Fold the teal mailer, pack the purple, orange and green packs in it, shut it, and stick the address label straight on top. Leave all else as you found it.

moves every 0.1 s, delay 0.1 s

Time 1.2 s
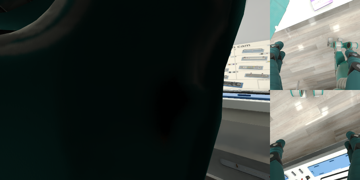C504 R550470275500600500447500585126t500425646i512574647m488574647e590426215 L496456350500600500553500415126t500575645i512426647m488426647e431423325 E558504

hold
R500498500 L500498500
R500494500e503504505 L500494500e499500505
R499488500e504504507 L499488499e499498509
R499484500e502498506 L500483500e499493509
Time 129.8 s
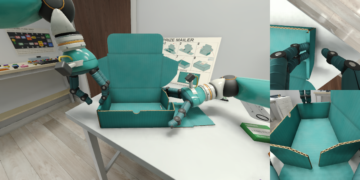C527 R522552322405531499499500600126t500404632i512596634m488596634e602519255 L467541315519598501402519500026t500522646i512479646m488480646e398490268 E497527

Ri500483510
Rt500509506i500479510
R498501502t500511507i500477511
Rt500513508i500480509
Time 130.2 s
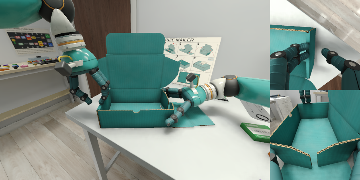C527 R523552323405531499499500600126t500412638i512584642m488587640e603519255 L467541315518598501402518500026t500522646i512479646m488479646e398490268 E497527

Rt500512507i500486507
Ri500490506 Lm500492503
Rt500511506i500493505
hold
Lm500491503
hold
Rt500498499i500498501
R498502502t500499500i500499501
R501501502i500501500m500501500 Li500493503
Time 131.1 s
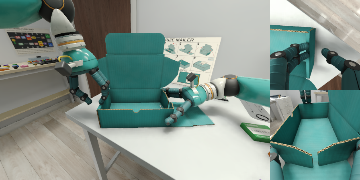C527 R523552323405531499499500600126t500413639i512590639m488587640e603519255 L467541315518598501402518500027t500522646i512479646m488479646e398490268 E497527

R507500502t500500499i500501499m500503498
R514499502t500499498i500500499m500504497
R522498502t500497497i500503497m500505496 L500514500
R528497501t500490492i500510491m500508493 L500511500
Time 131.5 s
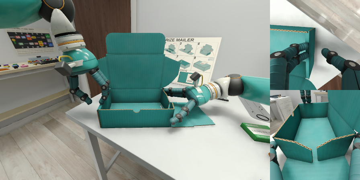C527 R528551322405531499499500600126t500412638i512589640m488590639e604519254 L467541315518598501402518500027t500522646i512478647m488478647e398490268 E497527

R532492500t500488489i500511490m500510491 L501506500
R534488497500500499500t500493493i500510491m500506494 L502502500i500495503m500493503
R536483494500500498500i500508492m500503497e522483490 L502497500m500497502
R534482492499500498500e522482490 L501493500i500501500m500505498
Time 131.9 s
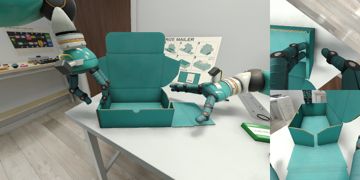C527 R541546321405532499499499600126t500402629i512595635m488598632e610515250 L467540314517599500401517499033t500523646i512474649m488472649e399489268 E497527

R526487493m500501500e515487492 L500495499i500505498m500507497
R515495495i500505495 Li500505497
R507498499500499499500 Lm500503499
Rm500499500
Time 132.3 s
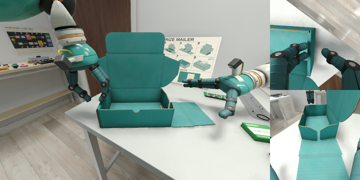C527 R551541319406534499499500600126t500402629i512597634m488599631e618509247 L467538314516599500401516499028t500523646i512478647m488478647e399488269 E497527

R500502500m500499500 Li500501500
hold
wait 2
R500503499
R500504498 L500502500
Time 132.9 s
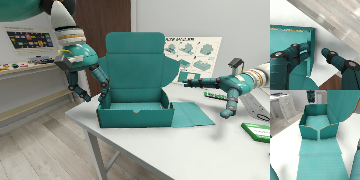C527 R551541319406535499498500600126t500402629i512597634m488597632e618509247 L467538314516599500401516499026t500523646i512479647m488479647e399488269 E497527

R500504498
L500502500
hold
hold
R500499499500500498500t500503502i500501497m500496502 L502499502500499502500t500503500i500497500m500497500
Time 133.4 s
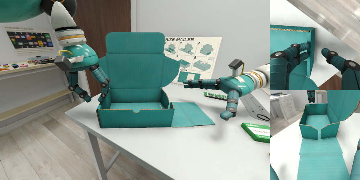C527 R551542318406535499498500600126t500402629i512597634m488597632e618509247 L467538314516599500401516499026t500523646i512479647m488479647e399488269 E497527

R499495499500500495500t500511509i500492503m500488508 L504497504500499503500t500511500i500488500m500489500
R499493499500500493500m500487509 L507495505500500504500t500519500i500480500m500481500
R498492499500500493500t500510508i500493503m500489507 L509495505500500506500t500524500i500475500m500475500
R499491500500500492500t500511508i500491506m500487508 L512496505500500506500t500527500i500473500m500473500
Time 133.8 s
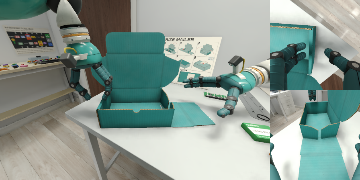C527 R551540318409540498498500600126t500410635i512591636m488588638e620506246 L469537316512599500401512498046t500532646i512469647m488470647e402487271 E497527

R499491499500500491500t500511507i500487508m500487506 L512498505500500506500t500526499i500472499m500472499
R498491499500500491500t500511506i500488508m500489505 L512500505500500506500t500523500i500478500m500475499
R498491499500500492500t500511503i500488505m500490502 L512501505500500506500t500514500i500484499
R499493499500500493500t500508502i500488503m500487501 L513503505500500506500t500508500
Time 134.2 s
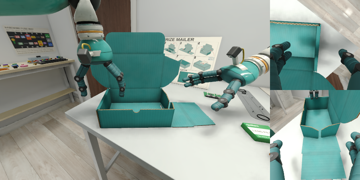C527 R550536318414552499498500600126t500422644i512579644m488574646e622500247 L474536318503600500400503498111t500564646i512436647m488436647e411484275 E497527

R498494500500500494500i500489501m500487500 L512505506500500506500t500505499
R492496500500500496500t500502500i500487500m500488500 L508507505500500506500t500502499
R485498501500501497500t500504500i500488500m500488500 L505508505500500506500i500499500
R475500501500503497500t500510500i500488500m500488500 L502510504500500506500
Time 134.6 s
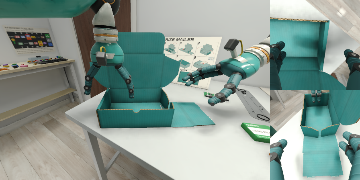C527 R549533317419559499499500600114t500430646i512564647m488559646e623496249 L478537320493600500400493498126t500573646i512429647m488428646e420484278 E497527

R465500501500504496500t500510500i500488500m500495500 L501513504500500505500
R460499501500504495500t500510499i500489500m500495500 L501516503500500503500
R460500502500503494500t500509499i500495500e487494519 L501520501
R466504502500503495500t500509500i500497500m500497500 L500523500
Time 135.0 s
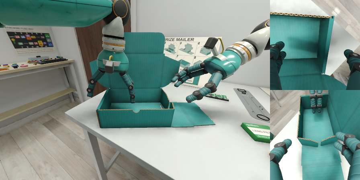C527 R535533318423564503504500600091t500441646i512549646m488549646e620496254 L479543322486599500401486498126t500573645i512428647m488428646e425485279 E497527

R473508503500502496500t500505500m500499500 L499524499
R480512503t500506501i500491500m500492500 L500518499
R485515504500501498500t500501500i500499500m500499500 L501512500
R487518504t500504500i500497500m500497500 L500510500
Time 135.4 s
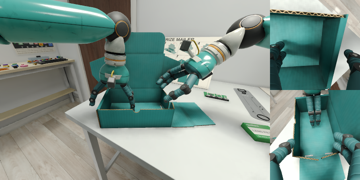C527 R522537320428569505507500600076t500450646i512543647m488544647e612497261 L479552322486599500401486498126t500573645i512428647m488428646e426490278 E497527

R487517504500500499500t500502499i500503500m500503500 L499511500
R489516503t500502500 L500512500
R492512502500500499500 L500513500
R496508501 L500516499
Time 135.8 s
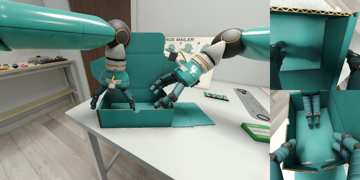C527 R518544321429570505507500600075t500453645i512545647m488545647e609500263 L479555322487599500401487499126t500573645i512428647m488428646e427491278 E497527

L500518499m500499500
L500518499
hold
hold
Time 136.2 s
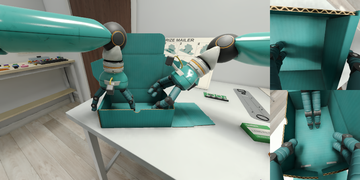C527 R517546322429571505507500600076t500453646i512545647m488546647e608501264 L479557323492600501400492499126t500573645i512428646m488429646e425493278 E497527

L501515499
hold
Lm500498500
R501498503
R502497504
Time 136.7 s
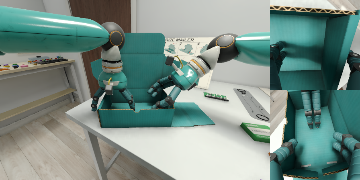C527 R517546322429571505507500600076t500453646i512545647m488546647e608501264 L479557323494600501400494499126t500573645i512428646m488429646e424493277 E497527

R502497505
Lm500498500
R501499502
hold
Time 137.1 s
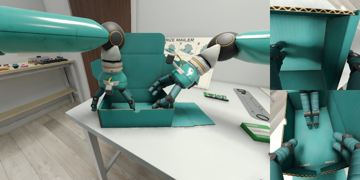C527 R517545322429571505507500600076t500453646i512545647m488546647e608500264 L479556323493600501400493499126t500573645i512428646m488429647e424493277 E497527

hold
Rt500493500i500507500m500507500 Lm500497500
R501500501500501500500t500485500i500516500m500515500 Li500500501
Rt500485500i500516500m500515500
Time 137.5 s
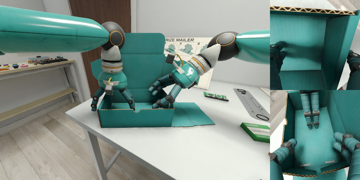C527 R517545322429570505507500600083t500450646i512549647m488549647e608500264 L479556323493600501400493499126t500573645i512427646m488428647e424493277 E497527

hold
Rt500493499i500506499 Li500503501
Rt500494499i500505499
Rt500494498 Lm500499500
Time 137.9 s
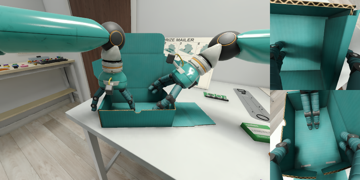C527 R517545322429571506508500600105t500439646i512561647m488561647e608500264 L479556323493600501400493499126t500573645i512426646m488427647e424493277 E497527

Rt500494498i500504499m500501500 Li500504501m500499500
Lm500499500
Rt500495498 Lm500500499
R502497501t500508500i500493500m500492500 Li500504501m500500499
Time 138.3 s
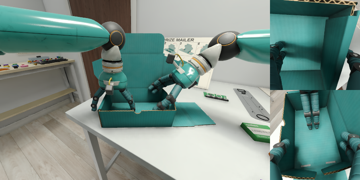C527 R517545322429571506508500600108t500437645i512562647m488562647e608500264 L479556323493600502400493499126t500573645i512427646m488427647e424493277 E497527

R506491500t500512500i500489500m500488500
R512485500500500501500i500488500m500489500 Li500504502m500500501
R515482499500499502500t500507500i500488500m500489500 Lm500500501
R521483499502496501500t500504500i500488500m500488500 Li500505502
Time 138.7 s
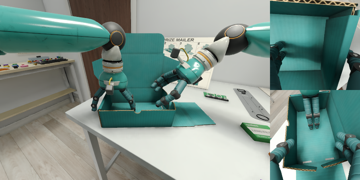C527 R521539321428570506507499600084t500449645i512550647m488550647e612497262 L479556323493600501400493499126t500573645i512427646m488427646e424493277 E497527

R528486499505492498500t500504500i500490500 Li500505502
R537490499508487494500t500506500i500495500m500495500
R545493499511483491500t500508500i500497500m500497500e515481492
R547497500513480489500t500509500i500490499m500490499 Li500505502
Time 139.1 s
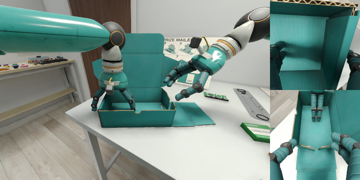C527 R534534320432573502492490599071t500454645i512541647m488541647e616493259 L479556323493600501400493499126t500573645i512427646m488428647e424493277 E497527

R542501502513478487500t500499500i500499500m500499500
R535505504513478487500t500505500i500498500m500498500
R530508505512478487500t500501500i500504500m500504500
R527511505512478487500t500501500 Li500506502
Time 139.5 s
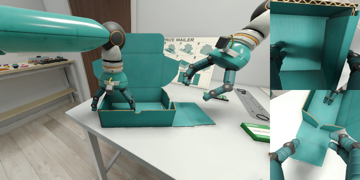C527 R551534320447585498459476588061t500459645i512537647m488537647e620487257 L479556323493600501400493499126t500573645i512427646m488428647e424493277 E497527

R525511505512477487500
R520511505512477489500 Lm500500501
R513511504512476492500 Li500506503
R507512502512475495500
